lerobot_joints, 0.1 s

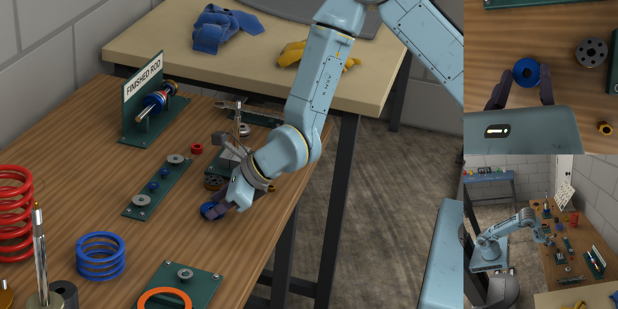R joints 25 53 35 126 29 -45 150, 591 43 20, 69 13 -71, 19 -98 1, 46. Torso joints 449. Camera 197 1211 860, 26 -82 -51, -94 -33 6
{"j1.pos": 24.8, "j2.pos": 53.0, "j3.pos": 34.7, "j4.pos": 126.4, "j5.pos": 28.7, "j6.pos": -45.5, "j7.pos": 150.1, "grip.pos": 64, "t1.pos": 449.1}

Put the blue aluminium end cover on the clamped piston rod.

{"j1.pos": 25.1, "j2.pos": 52.0, "j3.pos": 34.9, "j4.pos": 126.7, "j5.pos": 28.7, "j6.pos": -44.6, "j7.pos": 149.9, "grip.pos": 52, "t1.pos": 449.3}
